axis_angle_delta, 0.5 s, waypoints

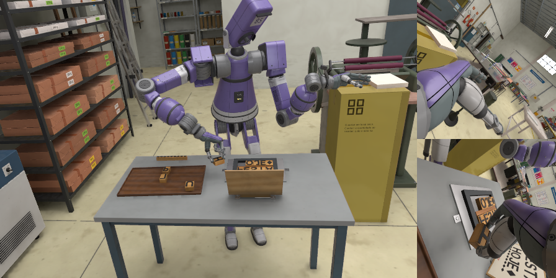R 388 -181 100, 42 12 -90, -26 97 0, 29, tips 15 16 124, 15 75 125, 7 45 63, -10 43 56. L 389 509 387, 71 69 -14, 69 -72 -6, 96, tips 15 12 123, 21 -106 124, 4 -106 125, -13 -107 122. Base. Camera 1723 -324 820, -91 7 -42, 12 99 -9

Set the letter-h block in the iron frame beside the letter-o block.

right position: -2.5 6.5 -0.5; rotation: 0.00 0.00 1.00 34.0; gripper: 1.4; thumb: 0.1 1.4 -0.2; index: 0.1 -1.3 -0.3; middle: 0.0 0.0 0.0; ring: 0.0 0.0 0.0
left position: 0.0 0.0 0.0
base: 0.0 0.0 0.0
